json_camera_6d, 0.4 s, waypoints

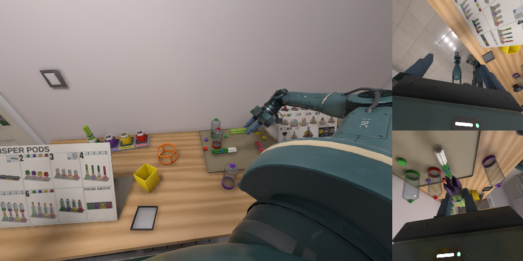R 253 -2 655, -63 69 35, 17 57 -80, 27. L -469 97 183, 0 81 58, 75 -38 53, 110. Base. Head -41 36. Camera 571, 0 -81 -59
{"right": {"position": [0.253, -0.002, 0.655], "rotation": [0.756, 0.445, 0.480, 0.174, 0.569, -0.803], "gripper": 0.027}, "left": {"position": [-0.469, 0.097, 0.183], "rotation": [-0.657, -0.441, 0.612, 0.754, -0.383, 0.533], "gripper": 0.110}, "base": [0.000, 0.000, 0.000], "head": [-0.716, 0.625]}

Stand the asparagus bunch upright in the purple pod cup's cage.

{"right": {"position": [0.251, -0.003, 0.654], "rotation": [0.758, 0.443, 0.478, 0.175, 0.569, -0.804], "gripper": 0.021}, "left": {"position": [-0.470, 0.098, 0.183], "rotation": [-0.657, -0.440, 0.612, 0.754, -0.385, 0.532], "gripper": 0.110}, "base": [0.017, 0.022, 0.183], "head": [-0.718, 0.625]}
